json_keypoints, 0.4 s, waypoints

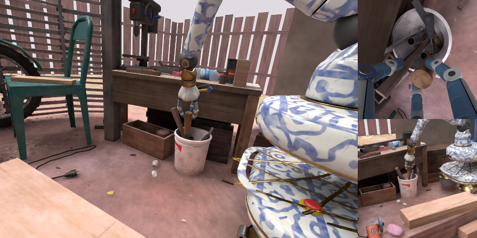R 520 -189 311, 3 -37 -93, -9 92 -37, 38, tips 0 -33 147, 21 11 153, -21 11 153. Camera 213 565 547, 41 -86 -31, -88 -46 10
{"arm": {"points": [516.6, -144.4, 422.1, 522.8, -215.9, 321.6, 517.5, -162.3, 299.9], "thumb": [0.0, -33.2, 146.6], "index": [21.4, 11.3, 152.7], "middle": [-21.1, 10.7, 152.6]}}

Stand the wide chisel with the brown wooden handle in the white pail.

{"arm": {"points": [516.8, -144.7, 363.2, 522.5, -209.7, 260.1, 518.8, -168.9, 243.6], "thumb": [0.0, -32.8, 146.7], "index": [10.8, 9.0, 149.8], "middle": [-10.5, 8.5, 149.7]}}
